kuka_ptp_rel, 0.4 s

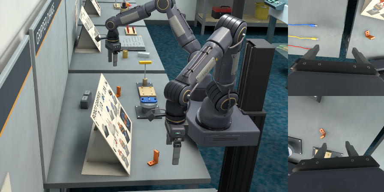R joints 12 31 -15 77 -12 65 -41, 497 -431 181, -1 0 -100, 36 -93 0, 62. L joints 14 9 -31 99 -11 60 -40, 321 502 207, 0 0 -100, 0 -100 0, 110. Torso joints 579. Base. Camera 566 1534 921, -12 -89 -43, -99 11 5

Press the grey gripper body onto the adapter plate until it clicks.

R: PTP_REL {A1 -3.73, A2 8.56, A3 5.68, A4 -5.43, A5 -3.54, A6 -0.58, A7 -11.38}
